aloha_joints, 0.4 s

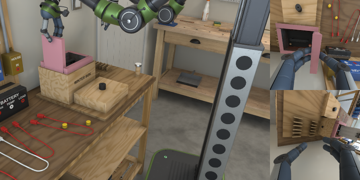R joints 7 26 89 1 -106 -102, 633 -198 271, 7 64 -77, -18 77 62, 41, tips 0 -30 145, 12 29 147, -12 29 146. L joints -2 38 77 -41 -104 -112, 684 269 310, 0 0 -100, 17 99 0, 15, tips 0 17 145, 12 -16 146, -12 -16 146. Torso joints 753. Base. Camera 70 1191 642, 22 -86 -47, -96 -28 7
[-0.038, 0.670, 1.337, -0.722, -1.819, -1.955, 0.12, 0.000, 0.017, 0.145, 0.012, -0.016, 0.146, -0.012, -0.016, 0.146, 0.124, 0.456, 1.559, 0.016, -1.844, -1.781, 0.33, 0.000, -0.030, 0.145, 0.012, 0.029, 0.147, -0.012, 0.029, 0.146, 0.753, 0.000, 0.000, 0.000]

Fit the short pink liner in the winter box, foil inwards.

[-0.037, 0.645, 1.301, -0.716, -1.772, -1.915, 0.00, 0.000, 0.006, 0.141, 0.012, -0.006, 0.143, -0.012, -0.006, 0.143, 0.124, 0.457, 1.559, 0.016, -1.844, -1.781, 0.33, 0.000, -0.030, 0.145, 0.012, 0.029, 0.147, -0.012, 0.029, 0.146, 0.753, 0.000, 0.000, 0.000]
